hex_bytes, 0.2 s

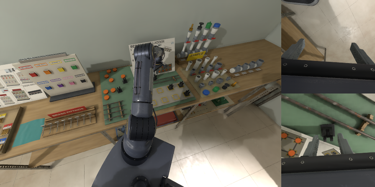R 133 676 699, 0 100 -1, -70 0 -72, 44. L -463 481 -263, 0 100 0, -41 0 -91, 110. Base. Head -66 54. Camera 745, 0 81 58, 100 0 0

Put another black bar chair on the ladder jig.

8067FE8E380080080098A800800800800800800000800800800800800
